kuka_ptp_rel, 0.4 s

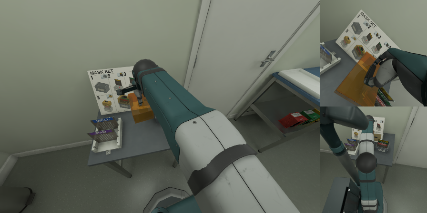R joints -95 22 75 46 7, -12 631 245, -7 -1 -100, 1 100 -1, 28, tips 15 16 124, 16 75 125, 6 45 63. Torso joints 529. Base. Head 71 50. Camera -34 246 626, 21 61 -77, 94 -33 0

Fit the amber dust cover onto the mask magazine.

GRIP(13.3)
SET_base({forward 116.3, left 6.2, turn_left 6.67})
